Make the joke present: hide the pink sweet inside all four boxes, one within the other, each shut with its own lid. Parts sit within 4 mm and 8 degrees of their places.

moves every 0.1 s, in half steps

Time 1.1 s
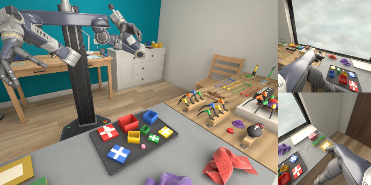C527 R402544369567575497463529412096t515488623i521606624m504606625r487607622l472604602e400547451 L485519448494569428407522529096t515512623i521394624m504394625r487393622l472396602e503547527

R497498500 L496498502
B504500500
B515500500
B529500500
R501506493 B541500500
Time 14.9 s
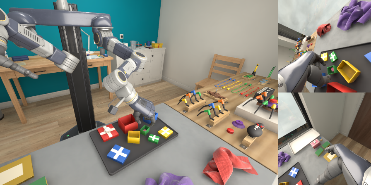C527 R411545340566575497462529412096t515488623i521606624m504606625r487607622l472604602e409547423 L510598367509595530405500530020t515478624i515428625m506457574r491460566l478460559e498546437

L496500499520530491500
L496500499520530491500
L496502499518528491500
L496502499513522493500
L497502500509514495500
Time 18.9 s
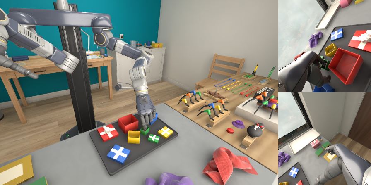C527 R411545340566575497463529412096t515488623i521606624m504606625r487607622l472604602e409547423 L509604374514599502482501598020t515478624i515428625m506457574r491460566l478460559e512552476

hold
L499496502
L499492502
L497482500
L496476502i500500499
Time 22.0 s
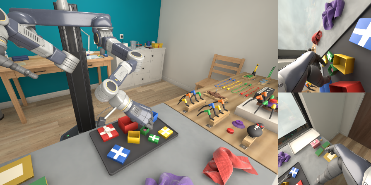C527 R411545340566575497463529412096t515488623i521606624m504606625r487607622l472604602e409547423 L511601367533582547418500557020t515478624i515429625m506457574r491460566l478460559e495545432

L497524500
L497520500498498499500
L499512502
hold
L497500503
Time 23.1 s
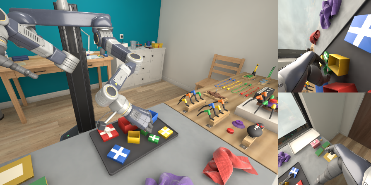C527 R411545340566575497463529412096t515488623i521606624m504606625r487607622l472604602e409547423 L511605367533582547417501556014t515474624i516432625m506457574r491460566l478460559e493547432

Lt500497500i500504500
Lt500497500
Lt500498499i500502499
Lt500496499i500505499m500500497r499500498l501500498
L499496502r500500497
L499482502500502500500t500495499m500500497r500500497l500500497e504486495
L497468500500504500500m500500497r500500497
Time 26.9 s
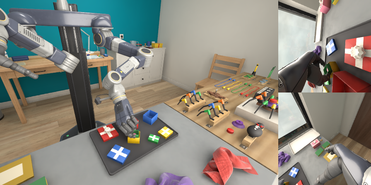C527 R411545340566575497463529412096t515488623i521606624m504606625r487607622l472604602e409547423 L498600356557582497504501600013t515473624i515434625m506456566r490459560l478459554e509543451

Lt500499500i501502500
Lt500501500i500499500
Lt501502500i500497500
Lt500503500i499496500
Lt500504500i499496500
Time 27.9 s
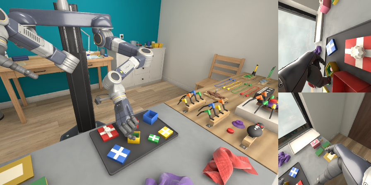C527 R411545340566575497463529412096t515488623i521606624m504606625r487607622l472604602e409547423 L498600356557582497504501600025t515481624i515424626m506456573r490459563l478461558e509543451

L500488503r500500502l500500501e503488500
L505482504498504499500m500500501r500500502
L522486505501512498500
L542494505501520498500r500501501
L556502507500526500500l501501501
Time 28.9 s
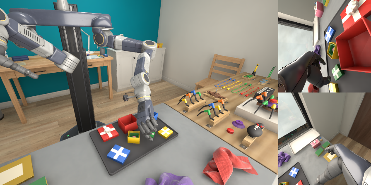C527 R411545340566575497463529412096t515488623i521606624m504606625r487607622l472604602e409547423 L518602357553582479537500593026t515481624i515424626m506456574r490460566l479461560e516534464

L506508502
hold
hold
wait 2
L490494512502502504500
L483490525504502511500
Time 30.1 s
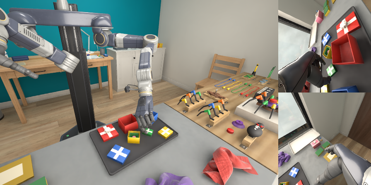C527 R411545340567575496463529412096t515488623i521606624m504606625r487607622l472604602e409547422 L513603367536592485539500592026t515481624i515424626m506456574r490460566l479461560e518526470

Le500504497
hold
L497498503
hold
L499502502498498499500
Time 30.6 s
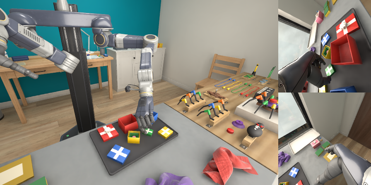C527 R411544340566575496463529412096t515488623i521606624m504606625r487607622l472604602e409547422 L513603367534593485539500592026t515481624i515424626m506456574r490460566l479461560e518526470

L499508502
L497514503500498500500
L499516502500498500500
L499512502
L497506503
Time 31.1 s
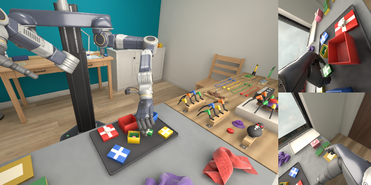C527 R411545340566575497463529412096t515488623i521606624m504606625r487607622l472604602e409547422 L513607367535593485537501593026t515481624i515424626m506456574r490460566l479461560e517529469

L497502503
hold
L497498500
hold
Lt500496500i500505500
Lt500495500i500506500
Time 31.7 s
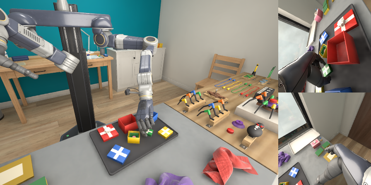C527 R411545340566575497463529412096t515488623i521606624m504606625r487607622l472604602e409547422 L513607367535593485537501593023t515479624i515427626m506456574r490460566l479461560e517529469

Lt500495500i500506500
Lt500496500i500506500
Lt500496500i500506500
Lt500498500i500504499l500500499
L499496502t501495499i501506498m500500497r500500497l500500498
L497484500l501500497
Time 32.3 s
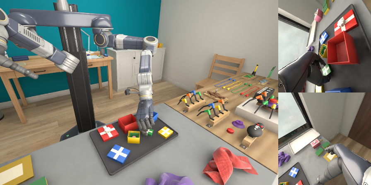C527 R411545340566575497463529412096t515488623i521606624m504606625r487607622l472604602e409547422 L513607367535593485538501593018t515477625i515432626m506456574r490460565l479461559e517529469

L496468499500498500500t501491499i501507499m500500497r500500497
L485452493500492500500t500492498m500500497r500500497l501499497
L474442484500484500500m500500497
L459452472501476498500
L449470464500470500500t500493499i500508498m500500497r500499498l500499499
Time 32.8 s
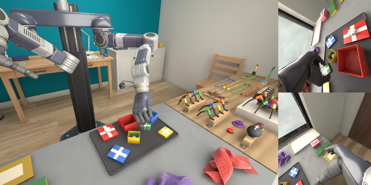C527 R411544340566575496463529412096t515488623i521606624m504606625r487607622l472604602e409547422 L508596364536593490527500596016t515476624i515431626m506456569r490460561l479460555e517523466

L446490462498466499500
L449504464498468499500e477518430
L463514476498478499500
L480514486500486500500
L490510497
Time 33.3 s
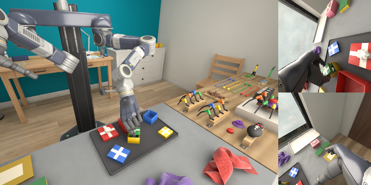C527 R411545340566575497462529412096t515488623i521606624m504606625r487607622l472604602e409547422 L498597356538592498504500600017t515476625i515432626m506456566r490459560l479460554e512527452

hold
hold
hold
L497500500500502500500
L498504499
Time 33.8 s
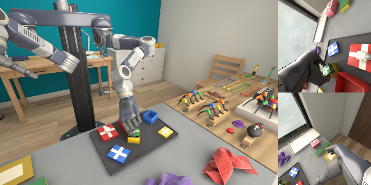C527 R411545340566575497463529412096t515488623i521606624m504606625r487607622l472604602e409547422 L498598356538593498504500600017t515476625i515432626m506456566r490459560l479460554e512527452

L498506499499502502500
L497506500
L497504503500500500500
L497504503
L499502502
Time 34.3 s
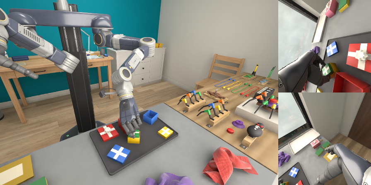C527 R411545340566575497463529412096t515488623i521606624m504606625r487607622l472604602e409547422 L497600356537593498504501600017t515476625i515432626m506456566r490459560l479460554e512529452

L498502499
hold
L499500502
hold
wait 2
L497498500t500496499i501504499
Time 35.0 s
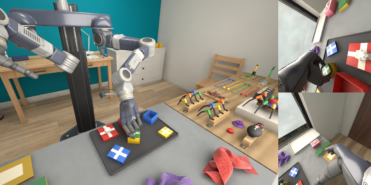C527 R411545340566575497463529412096t515488623i521606624m504606625r487607622l472604602e409547422 L498600356537593498504501600017t515476625i515432625m506456566r490459560l479460554e512529452

Lt500501500i500501500
Lt500502500i500499500
Lt500502500i500497500
Lt500503500i500496500
Lt500507500i500492500m500500502r500500502l500500501
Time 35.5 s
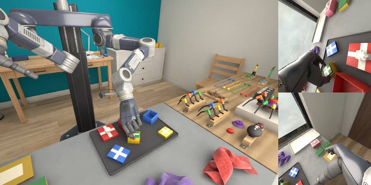C527 R411545340566575497463529412096t515488623i521606624m504606625r487607622l472604602e409547422 L498600356537593498504501600021t515479625i515429626m506456566r490459560l479460554e512529451

Lt500511500i500487500m500500505r500501504l500500502
Li500490500m500500506r500501504
Lm500500505r500500503l500500502
Lr500500502
Lr500500502l500500502
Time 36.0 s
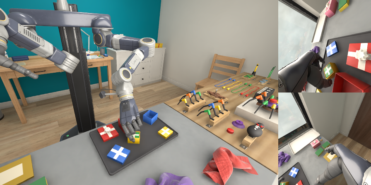C527 R411545340566575497463529412096t515488623i521606624m504606625r487607622l472604602e409547422 L498600356537593498504501600038t514490625i515417626m506456573r490460565l478460557e512529451

Lm500500501
L497494503
L497488503500502500500l500501501
L499484502500510497500l501501501
L497486503500520497500
L496490505500530497500e507480516
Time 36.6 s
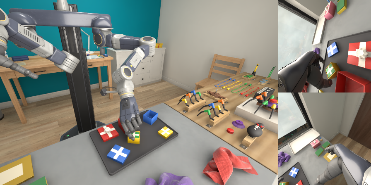C527 R411545340566575497463529412096t515488623i521606624m504606625r487607622l472604602e409547422 L498598356538592495512501599038t515490625i515417626m506456574r490460566l479461559e513527453

L496494505499534494500e506480512
L497496503499536494500
L496498505498536496500
L499498504498536496500
L499498504498536496500
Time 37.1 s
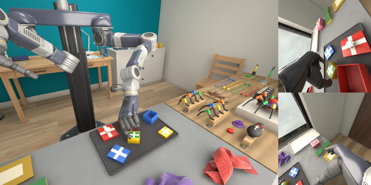C527 R411545340566575497463529412096t515488623i521606624m504606625r487607622l472604602e409547423 L498597356538590481544500590038t515490625i515417626m506456574r490460566l479461559e515522458

L499498504498536496500
L499498504497536495500
L497500503497536495500e505532519
L497500503497538495500
L499498504497538497500
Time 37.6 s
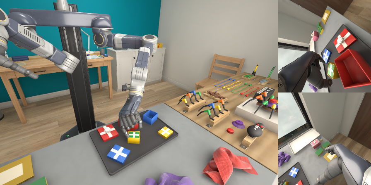C527 R411545340566575497463529412096t515488623i521606624m504606625r487607622l472604602e409547422 L498597356533588466571500570038t515490625i515417626m506456574r490460566l479461559e516528462

L498500506497538497500
L498500506495538496500
L499500504495536496500e491538498
L500500503495536496500
L500502503495538496500
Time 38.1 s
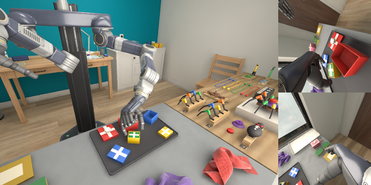C527 R411544340566575497463529412096t515488623i521606624m504606625r487607622l472604602e409547423 L498597357521586453591500542038t515490625i515417626m506456574r490460566l479461559e514540465

L500502503494536498500
L500500503494536498500e489514478
L499502504494536498500
L500502503494536498500
L500502503496532499500
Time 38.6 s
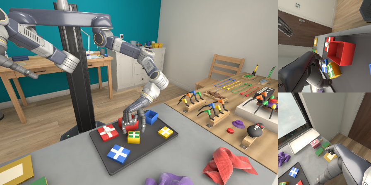C527 R411545340566575497463529412096t515488623i521606624m504606625r487607622l472604602e409547423 L498598357507583445599500512038t515490625i515417626m506456574r490460566l479461559e511545460

L500502503497526500500
L499502502498516499500
hold
L497498503
hold
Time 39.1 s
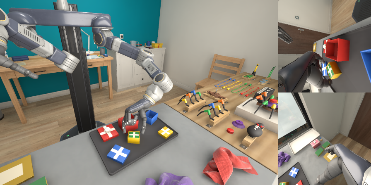C527 R411545340566575497463529412096t515488623i521606624m504606625r487607622l472604602e409547423 L498599357498582443600500496038t515490625i515417626m506456574r490460566l479461559e510546456

L499498502500500500500
hold
hold
L499502502
L502508501499498502500
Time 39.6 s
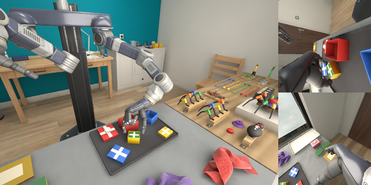C527 R411545340566575497463529412096t515488623i521606624m504606625r487607622l472604602e409547423 L498599357497582443600500496038t515490625i515417626m506456574r490460566l479461559e510546456

L502512501
L499514502
L497512500e498498493
L497508500e498496496
hold
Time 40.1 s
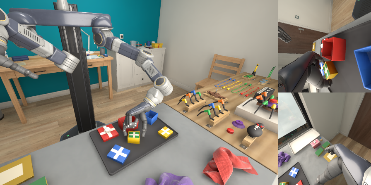C527 R411545340566575497463529412096t515488623i521606624m504606625r487607622l472604602e409547423 L499603357497582442600501497038t515490625i515417626m506456574r490460566l479461559e509547455

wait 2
Lt500496500i500504500
hold
Lt500496500i500504500
Lt500496500i500505500
Li500505500
Lt500496500i500502500
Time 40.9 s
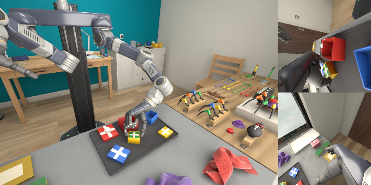C527 R411545340566575497463529412096t515488623i521606624m504606625r487607622l472604602e409547423 L499603357497582442600501497030t514485625i515423626m506456574r490460566l479461559e509547455

Lt501497499i501504499
Lt501495499i501507499m500500497r500500498l500500498
L497490503r500500497
L497476503t500494500m500500497r500500497l500500497
L501456508500494500500m500500497r500500497
L506442521500484500500m500500497r500500497l500500498
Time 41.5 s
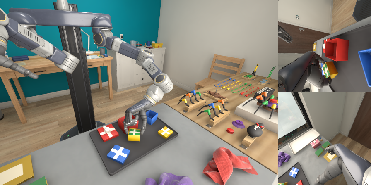C527 R411545340566575497463529412096t515488623i521606624m504606625r487607622l472604602e409547423 L499598357498582442600501498030t515485624i515424625m506456570r490460562l479460556e511545457

L513442531500476500500m500500497r500499498l500499498
L517454539500470500500e522480572
L519470543500466500500e518482573
L520480545500464500500m500500499r499499499l500500499e512486574
L519488543500464500500
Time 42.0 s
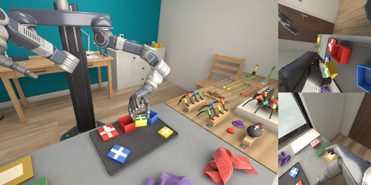C527 R411544340566575497463529412096t515488623i521606624m504606625r487607622l472604602e409547423 L505587368515582444596501527030t515485625i515424625m506456567r490459560l479459554e516540476

L519492543500464500500
L519496543500464500500
L520498545501464498500e500476557
L520502545501464498500e500468551
L519504543500464500500e499462546
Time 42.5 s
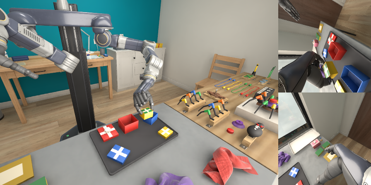C527 R411544340566575497463529412096t515488623i521606624m504606625r487607622l472604602e409547423 L512587380533582453581500558030t515485625i515424625m506456567r490459560l478460554e517535493

L519508543500464500500
L522512543500464500500
L517512537498470499500
L510514526500478500500
L506510515500488500500e500480503
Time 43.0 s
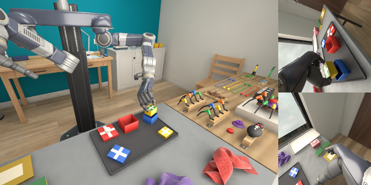C527 R411544340566575497463529412096t515488623i521606624m504606625r487607622l472604602e409547422 L518591390545582464561501579030t515485625i515424625m506456567r490459560l478460554e516525502

L501504506
hold
hold
hold
L494504501500498500500
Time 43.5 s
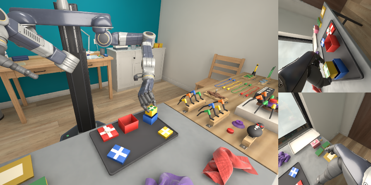C527 R411545340566575497463529412096t515488623i521606624m504606625r487607622l472604602e409547423 L518591391546582465560501580030t515485625i515424625m506456567r490459560l478460554e516524502

L492512501
L493520499
L497526500
L499522502
L497512503
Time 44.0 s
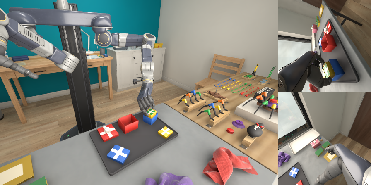C527 R411545340566575497463529412096t515488623i521606624m504606625r487607622l472604602e409547423 L518597391546582465559501580030t515485625i515424625m506456567r490459560l478460554e516527501

L496504502
hold
hold
hold
L499498502500498497500
L500498500
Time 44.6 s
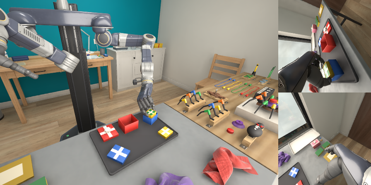C527 R411545340566575497463529412096t515488623i521606624m504606625r487607622l472604602e409547423 L518598391547581465559500581030t515485625i515424625m506456567r490459560l478460554e516528501

L499498502498500499500
hold
L497500500
L497500500
hold
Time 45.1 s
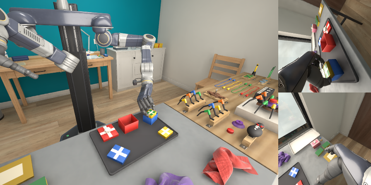C527 R411545340566575497463529412096t515488623i521606624m504606625r487607622l472604602e409547423 L518598390547581465559501581030t515485625i515424625m506456567r490459560l478460554e516528501

hold
L496496502
L496494502502500501500
hold
L497498500
hold
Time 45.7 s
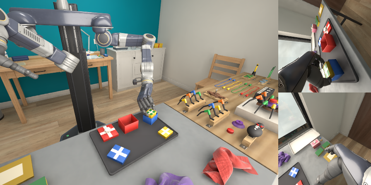C527 R411545340566575497463529412096t515488623i521606624m504606625r487607622l472604602e409547423 L518598391547581466559500581030t515485625i515424625m506456567r490459560l478460554e516527500

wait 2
Lt500497500i500503500
Lt500499500i500501500
Lt500502500i500499500
Lt500503500i500497500
Lt500504500i500496500
Lt500505500i500493500m500500502r500500502l500500501
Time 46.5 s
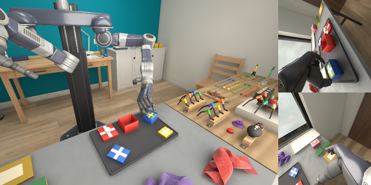C527 R411545340566575497463529412096t515488623i521606624m504606625r487607622l472604602e409547423 L518598391547581465559500581035t515489625i515420626m506456567r490459560l478460554e516527500

Lm500500505r500501503l500500503
L499500502t500502500m500500506r500502503
Lr500501503
Lm500500503l500500502
L497492500r500500502
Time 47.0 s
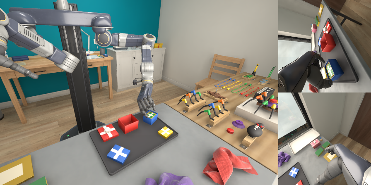C527 R411545340566575497463529412096t515488623i521606624m504606625r487607622l472604602e409547423 L518598391547581465559500581041t515492625i515415626m506456573r490460564l478460557e516527500

L498482499498502499500
L508480483497506497500r500499502
L526492462497512495500
L539508442497516495500l501501501
L546522434497518495500
